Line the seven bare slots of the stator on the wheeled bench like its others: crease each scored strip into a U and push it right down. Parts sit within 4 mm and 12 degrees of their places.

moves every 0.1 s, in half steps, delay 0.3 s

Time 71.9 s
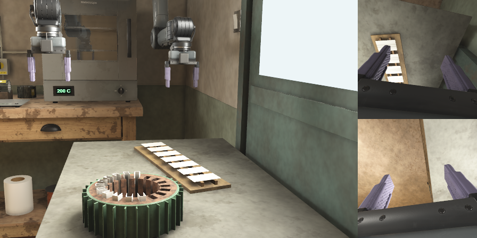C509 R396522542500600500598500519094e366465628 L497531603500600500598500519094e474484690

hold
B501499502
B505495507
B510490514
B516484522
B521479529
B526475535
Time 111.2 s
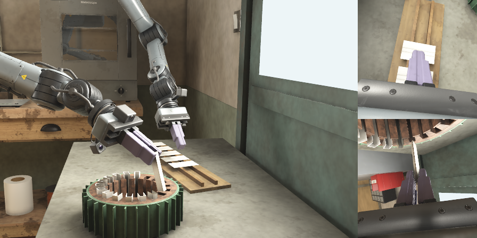C509 R486551430576549457549500587010e360494466 L498569525530571436410500457000e468485638

R501510498504500506500
R506512496506500512500
R510514494508500515500
R510518494510500516500
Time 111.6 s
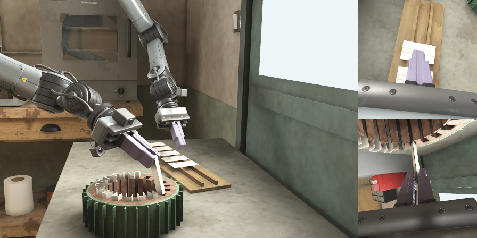C509 R485553431576549457549500587010e360494467 L498569525530571436410500457000e468485638

R510520494508500515500
R509524495507500514500
R508526497506500510500
R508526497506498507500
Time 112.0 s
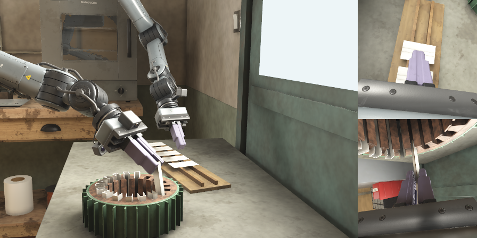C509 R487556430570559460550500587010e364494465 L498569525530571436410500457000e468485638

R505522498504498506500
R504514497503500504500
R501508498
Re502498492
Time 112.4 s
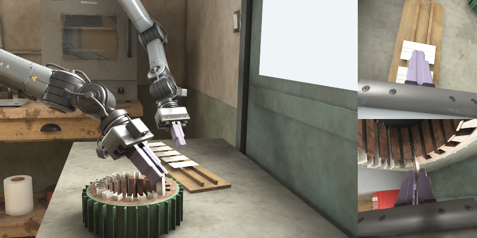C509 R489562429565566463549500587010e369495464 L498569525530571436410500457000e468485638

hold
R500500500499500502500
hold
hold
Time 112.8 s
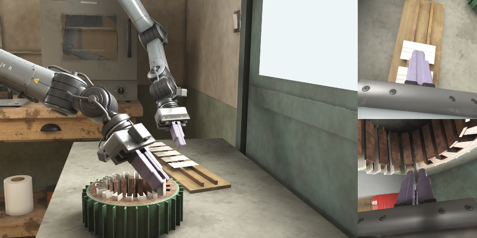C509 R489564429564568464549499587010e370495463 L498569525530571436410500457000e468485638

R500498500500500500504
hold
R500498500
R501488498503500504500
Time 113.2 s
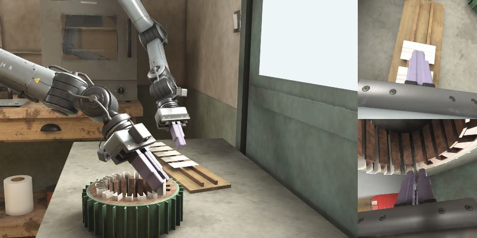C509 R489564429564568464549500587010e370495463 L498569525530571436410500457000e468485638

R504474497504500506497
R506468496503500504496
R505472498
R504482497
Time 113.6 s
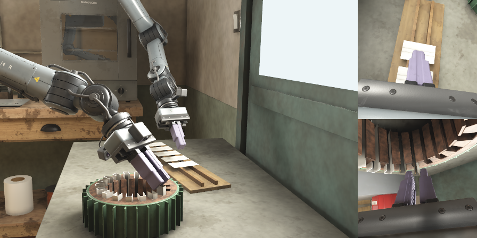C509 R489563429563569465549500587014e370495463 L498569525530571436410500457000e468485638

hold
R503502499500500500497
R503508499
R503516499
